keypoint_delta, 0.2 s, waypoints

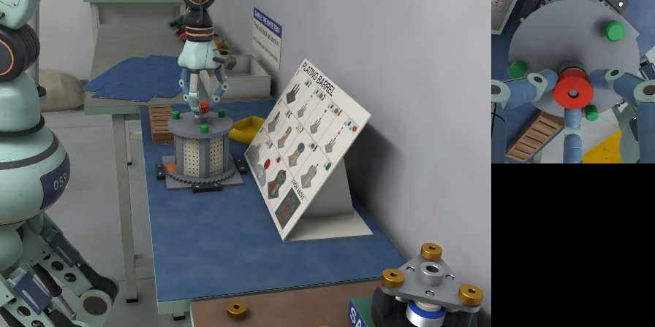R -89 390 1132, 0 100 1, -95 1 -32, 34, tips 0 -25 146, 22 12 146, -22 12 146. Base. Camera 556, 1 43 90, 100 -3 0

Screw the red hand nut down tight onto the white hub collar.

R500500501499500519501501478t500494500i505502500m496503500 B500500500
